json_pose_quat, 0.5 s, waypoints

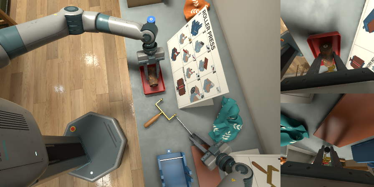R 664 -303 23, -12 70 -71, -99 -17 0, 24. L 643 80 49, -14 -40 -91, 94 -33 0, 47. Base. Camera 458 -199 890, 9 26 -96, 87 -49 -5
{"right": {"position": [0.664, -0.303, 0.023], "rotation": [0.247, -0.706, 0.596, 0.292], "gripper": 0.024}, "left": {"position": [0.643, 0.080, 0.049], "rotation": [0.124, 0.796, 0.565, -0.179], "gripper": 0.047}, "base": [0.000, 0.000, 0.000]}

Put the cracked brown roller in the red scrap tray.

{"right": {"position": [0.663, -0.303, 0.023], "rotation": [0.248, -0.706, 0.596, 0.292], "gripper": 0.000}, "left": {"position": [0.643, 0.082, 0.033], "rotation": [0.125, 0.798, 0.562, -0.178], "gripper": 0.037}, "base": [0.000, -0.001, 0.001]}
